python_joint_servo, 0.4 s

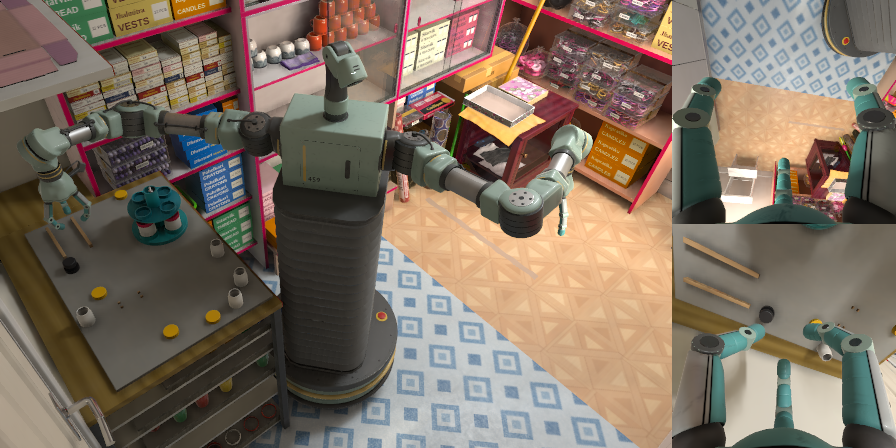R joints 70 92 -56 75 134 -130 -15, 312 -690 220, 0 1 -100, 71 70 1, 50, tips 0 -33 146, 29 16 146, -29 16 146. L joints 101 41 71 115 37 119 71, 49 606 245, 0 0 -100, 0 -100 0, 142, tips 0 82 147, 71 -41 147, -71 -41 147. Torso joints 359. Base. Camera 1243 195 1270, -70 -11 -70, -17 98 3
right.servo_j([1.222, 1.601, -0.977, 1.306, 2.345, -2.272, -0.254])
right.gripper.move(0.050)
right.move_thumb(0.000, -0.033, 0.146)
right.move_index(0.029, 0.016, 0.146)
right.move_middle(-0.029, 0.016, 0.146)
left.servo_j([1.767, 0.713, 1.241, 2.007, 0.643, 2.082, 1.248])
left.gripper.move(0.142)
left.move_thumb(0.000, 0.082, 0.147)
left.move_index(0.071, -0.041, 0.147)
left.move_middle(-0.071, -0.041, 0.147)
torso.move(0.359)
base.move(0.000, 0.000, 0.000)

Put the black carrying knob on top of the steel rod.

right.servo_j([1.109, 1.548, -1.081, 1.140, 2.182, -1.935, -0.849])
right.move_index(0.029, 0.017, 0.146)
right.move_middle(-0.028, 0.017, 0.146)
